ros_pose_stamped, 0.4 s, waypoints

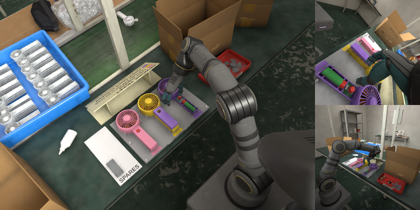R 456 -32 80, 0 3 -100, 0 100 3, 51, tips 13 7 105, 18 72 106, 4 71 105. Base. Camera -3 350 922, 47 -31 -83, -66 -74 -10
pose: {position: {x: 0.4559, y: -0.0318, z: 0.0800}, orientation: {x: -0.001, y: 1.000, z: 0.017, w: 0.002}}
gripper: {position: 0.0515}
thumb: {thumb_x: 0.0128, thumb_y: 0.0072, thumb_z: 0.1046}
index: {index_x: 0.0177, index_y: 0.0716, index_z: 0.1055}
middle: {middle_x: 0.0036, middle_y: 0.0710, middle_z: 0.1051}
base: {forward: 0.0000, left: 0.0000, turn_left: 0.000}

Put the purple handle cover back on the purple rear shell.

pose: {position: {x: 0.4306, y: 0.0389, z: 0.0809}, orientation: {x: 0.000, y: 1.000, z: 0.001, w: 0.000}}
gripper: {position: 0.0366}
thumb: {thumb_x: 0.0129, thumb_y: 0.0149, thumb_z: 0.1041}
index: {index_x: 0.0177, index_y: 0.0657, index_z: 0.1055}
middle: {middle_x: 0.0036, middle_y: 0.0667, middle_z: 0.1050}
base: {forward: -0.0001, left: 0.0000, turn_left: 0.000}
